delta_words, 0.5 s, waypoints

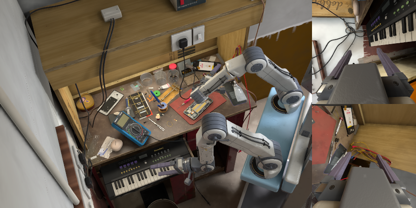R 190 1422 1210, 43 37 82, 18 -93 33, 80. L -128 1549 747, -95 32 3, 32 95 6, 80. Camera 1597, -7 81 59, 100 9 0

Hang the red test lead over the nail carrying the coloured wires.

done
